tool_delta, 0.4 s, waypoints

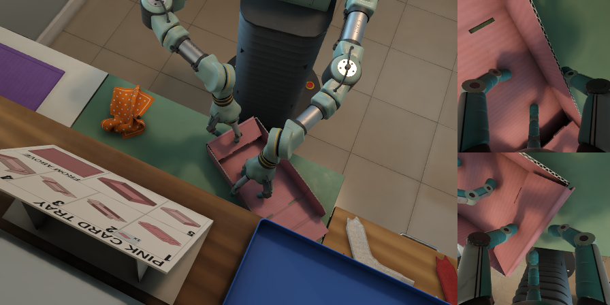R 37 1138 555, 15 96 -23, -53 28 80, 58, tips 0 -39 147, 31 18 146, -31 18 147. L 90 1162 375, -33 92 -22, -76 -40 -51, 88, tips 0 55 147, 42 -26 147, -44 -25 147. Base. Camera 1191, 3 92 39, 100 -3 0

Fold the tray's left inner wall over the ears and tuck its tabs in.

R501503502499500500484t500510498i500499500m500500500 L501500503500500500501t500500500i501501500m500499500 B500500500
